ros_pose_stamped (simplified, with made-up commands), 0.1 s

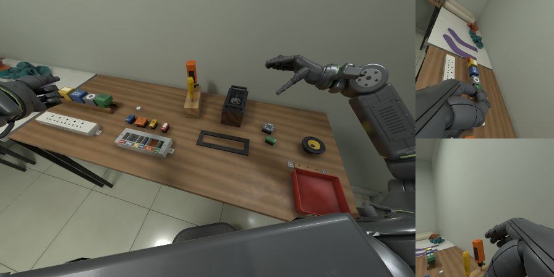R 490 -271 300, 14 87 -47, 89 10 45, 81, tips 13 -10 103, 18 89 104, 3 90 105, -11 90 102, -24 88 86. L 490 283 335, 80 -53 -27, -45 -83 32, 0, tips 27 -66 79, 24 -89 104, 5 -34 54, -8 -32 49, -19 -32 46. Base. Camera 125 -12 522, 60 -9 -80, -15 -99 0
right_pose: {position: {x: 0.4902, y: -0.2709, z: 0.2997}, orientation: {x: -0.485, y: -0.708, z: -0.464, w: 0.218}}
right_gripper: {position: 0.0806}
right_thumb: {thumb_x: 0.0125, thumb_y: -0.0104, thumb_z: 0.1033}
right_index: {index_x: 0.0177, index_y: 0.0890, index_z: 0.1043}
right_middle: {middle_x: 0.0033, middle_y: 0.0896, middle_z: 0.1053}
right_ring: {ring_x: -0.0106, ring_y: 0.0899, ring_z: 0.1022}
right_little: {little_x: -0.0236, little_y: 0.0879, little_z: 0.0858}
left_pose: {position: {x: 0.4903, y: 0.2831, z: 0.3354}, orientation: {x: 0.791, y: -0.101, z: 0.540, w: 0.269}}
left_gripper: {position: 0.0000}
left_thumb: {thumb_x: 0.0273, thumb_y: -0.0656, thumb_z: 0.0793}
left_index: {index_x: 0.0241, index_y: -0.0888, index_z: 0.1043}
left_middle: {middle_x: 0.0047, middle_y: -0.0336, middle_z: 0.0541}
left_ring: {ring_x: -0.0081, ring_y: -0.0315, ring_z: 0.0492}
left_little: {little_x: -0.0187, little_y: -0.0318, little_z: 0.0456}
base: {forward: 0.0000, left: 0.0000, turn_left: 0.000}

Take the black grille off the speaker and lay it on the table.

right_pose: {position: {x: 0.5158, y: -0.2660, z: 0.3012}, orientation: {x: -0.455, y: -0.772, z: -0.401, w: 0.189}}
left_pose: {position: {x: 0.4908, y: 0.2832, z: 0.3351}, orientation: {x: 0.790, y: -0.102, z: 0.541, w: 0.269}}
left_thumb: {thumb_x: 0.0280, thumb_y: -0.0661, thumb_z: 0.0794}
left_index: {index_x: 0.0246, index_y: -0.0919, index_z: 0.1023}
left_middle: {middle_x: 0.0048, middle_y: -0.0337, middle_z: 0.0545}
left_ring: {ring_x: -0.0082, ring_y: -0.0315, ring_z: 0.0497}
left_little: {little_x: -0.0186, little_y: -0.0318, little_z: 0.0455}
base: {forward: -0.0001, left: -0.0001, turn_left: 0.000}
